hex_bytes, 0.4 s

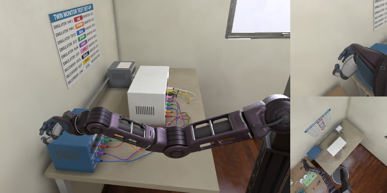R -338 400 467, -78 47 -42, -52 -9 85, 7, tips 14 25 90, 15 53 92, 5 37 62, -9 34 56, -18 32 50. Base. Camera 666, -2 49 87, 100 4 0

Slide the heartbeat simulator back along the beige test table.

6697D98DA800800800E8A800800800800800800800800800800800800800800800800800800
